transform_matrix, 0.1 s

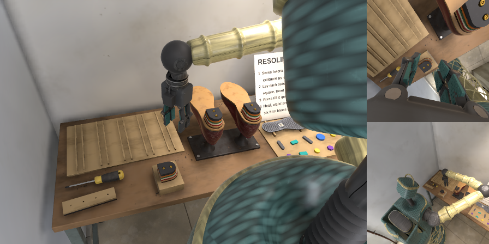R 592 -60 237, 0 -1 -100, -86 -52 1, 46. Base. Camera 2 204 822, 66 -32 -67, -41 -91 3
matrix: 0.517 -0.856 -0.004 0.592 -0.856 -0.517 -0.014 -0.060 0.010 0.010 -1.000 0.237; gripper: 0.046
base: 0.000 0.000 0.000

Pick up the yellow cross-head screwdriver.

matrix: 0.377 -0.926 -0.002 0.601 -0.926 -0.377 -0.005 -0.007 0.003 0.004 -1.000 0.233
